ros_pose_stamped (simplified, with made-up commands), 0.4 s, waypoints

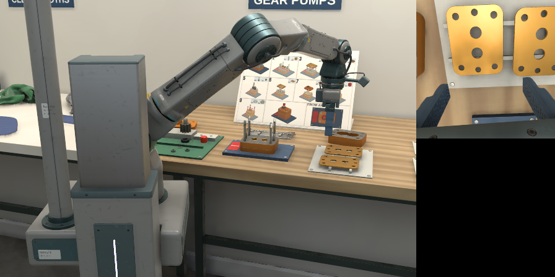R 304 -545 83, 0 0 -100, -97 26 0, 91. Camera -1068 -212 492, 95 2 -31, 2 -100 -1
pose: {position: {x: 0.3044, y: -0.5449, z: 0.0826}, orientation: {x: -0.610, y: 0.793, z: 0.001, w: 0.001}}
gripper: {position: 0.0907}

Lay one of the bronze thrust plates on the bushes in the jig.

pose: {position: {x: 0.2980, y: -0.5922, z: 0.0409}, orientation: {x: -0.591, y: 0.806, z: -0.001, w: -0.001}}
